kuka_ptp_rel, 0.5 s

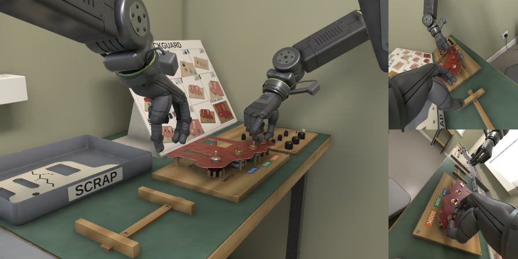R joints 83 44 -116 91 131 -39 -80, 464 -125 30, 0 6 -100, -12 99 6, 6, tips 14 26 90, 15 52 91, 5 36 58, -8 33 52, -18 33 47. L joints 81 73 -104 128 83 -38 -14, 383 177 108, 0 0 -100, -38 92 0, 40, tips 13 -13 104, 20 -66 105, 6 -65 105, -8 -34 56, -18 -33 50. Torso joints 798. Base. Camera -68 461 273, 78 -57 -26, -59 -81 1

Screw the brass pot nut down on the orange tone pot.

R: PTP_REL {A1 -0.05, A2 -13.70, A3 -0.28, A4 -16.40, A5 -1.15, A6 -27.66, A7 -28.95}
R: GRIP(2.4)
R: SET_thumb({thumb_x 1.1, thumb_y 4.3, thumb_z -1.4})
R: SET_index({index_x 0.0, index_y -2.7, index_z -0.3})
R: SET_middle({middle_x 0.1, middle_y 0.0, middle_z 3.8})
R: SET_ring({ring_x -0.5, ring_y 0.4, ring_z 1.8})
R: SET_little({little_x -0.2, little_y 0.5, little_z 1.7})
L: PTP_REL {A1 0.18, A2 0.15, A3 0.09, A4 0.40, A5 -0.17, A6 -0.22, A7 0.36}
L: GRIP(39.4)
SET_torso({t1 -1.3})
